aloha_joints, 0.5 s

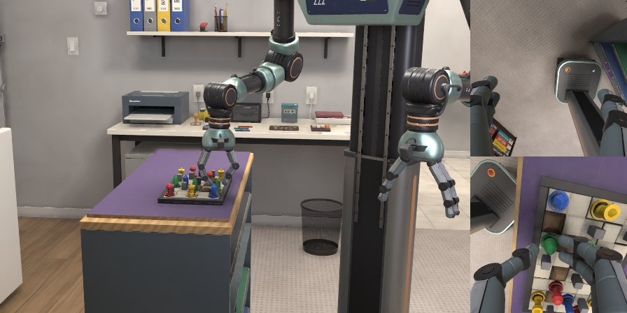R joints -30 15 112 12 -80 45, 257 -301 58, 3 -2 -100, 77 -63 3, 24, tips 0 -21 145, 12 20 146, -12 21 147. L joints -21 19 119 18 -96 99, 302 300 128, 0 0 -100, 0 -100 0, 126, tips 0 75 145, 12 -74 147, -12 -74 147. Torso joints 945. Base. Camera 1390 787 464, -73 -66 -21, -67 74 1
[-0.373, 0.330, 2.079, 0.308, -1.683, 1.730, 1.00, 0.000, 0.075, 0.145, 0.012, -0.074, 0.147, -0.012, -0.074, 0.147, -0.519, 0.262, 1.960, 0.207, -1.402, 0.788, 0.19, 0.000, -0.021, 0.145, 0.012, 0.020, 0.146, -0.012, 0.021, 0.147, 0.945, 0.000, 0.000, 0.000]

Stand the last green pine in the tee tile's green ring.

[-0.373, 0.330, 2.079, 0.308, -1.683, 1.730, 1.00, 0.000, 0.075, 0.145, 0.012, -0.074, 0.147, -0.012, -0.074, 0.147, -0.526, 0.274, 1.993, 0.215, -1.427, 0.800, 0.21, 0.000, -0.022, 0.145, 0.012, 0.022, 0.146, -0.012, 0.021, 0.147, 0.945, 0.000, 0.000, 0.000]
